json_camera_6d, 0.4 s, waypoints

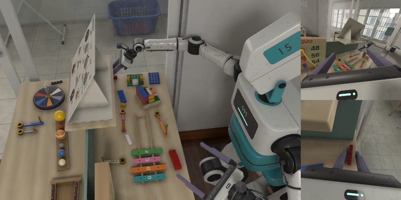R -233 -157 1696, -67 53 53, -3 -73 69, 38. L 147 216 1032, -71 -46 53, 63 -75 19, 128. Base. Camera 1165, 0 -69 -72
{"right": {"position": [-0.233, -0.157, 1.696], "rotation": [-0.745, -0.443, -0.499, -0.028, -0.727, 0.686], "gripper": 0.038}, "left": {"position": [0.147, 0.216, 1.032], "rotation": [-0.313, -0.473, -0.824, 0.628, -0.754, 0.194], "gripper": 0.128}, "base": [0.000, 0.000, 0.000]}

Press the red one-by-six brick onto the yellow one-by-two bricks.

{"right": {"position": [-0.233, -0.141, 1.712], "rotation": [-0.750, -0.439, -0.494, -0.032, -0.722, 0.691], "gripper": 0.038}, "left": {"position": [0.147, 0.216, 1.032], "rotation": [-0.313, -0.473, -0.824, 0.628, -0.754, 0.193], "gripper": 0.128}, "base": [0.000, 0.000, 0.000]}
